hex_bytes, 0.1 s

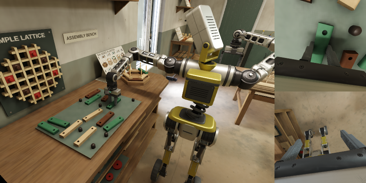R 712 337 1079, 0 100 0, 89 0 -46, 110. L -157 605 886, -1 100 0, -89 0 45, 35. Base. Camera 632, 2 49 87, 100 -3 0

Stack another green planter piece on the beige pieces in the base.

8008008008008008000007F080773B800800800C3A800800800
